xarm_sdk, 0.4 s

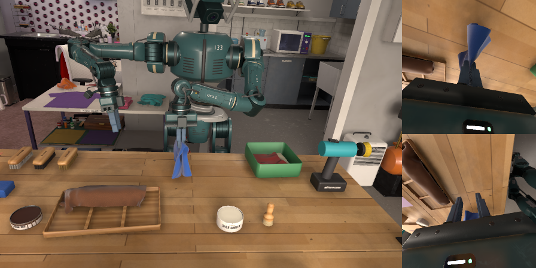R 406 -322 172, 17 18 -97, -99 0 -17, 30. L 448 -81 133, 14 3 -99, -15 99 1, 3. Base. Camera 1352 -60 604, -90 5 -43, 3 100 6
right.set_servo_cartesian([406.5, -321.8, 172.3, -170.0, 10.1, -88.4])
right.set_gripper_position(234)
left.set_servo_cartesian([447.7, -80.8, 132.8, 179.7, 8.1, -171.7])
left.set_gripper_position(26)
base.move(0.0, 0.0, 0.0)

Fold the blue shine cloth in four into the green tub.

right.set_servo_cartesian([406.5, -321.8, 172.1, -170.0, 10.1, -88.4])
left.set_servo_cartesian([443.1, -66.0, 161.3, 179.7, 8.2, -172.3])
left.set_gripper_position(0)
base.move(0.0, -0.3, 0.0)
